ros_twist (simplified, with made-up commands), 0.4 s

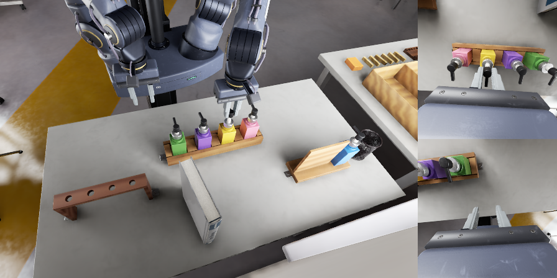R 321 -159 191, 0 0 -100, -18 -98 0, 39. L 461 69 174, 0 0 -100, -18 -98 0, 18. Base. Camera 826 -215 693, -48 28 -83, 44 90 5

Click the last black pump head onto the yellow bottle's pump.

right_twist: {linear: {x: 0.000, y: 0.000, z: 0.000}, angular: {x: 0.00, y: 0.00, z: 0.00}}
right_gripper: {position: 0.039}
left_twist: {linear: {x: -0.001, y: 0.000, z: -0.017}, angular: {x: 0.00, y: 0.00, z: 0.00}}
left_gripper: {position: 0.006}
cmd_vel: {linear: {x: 0.000, y: 0.000}, angular: {z: 0.000}}
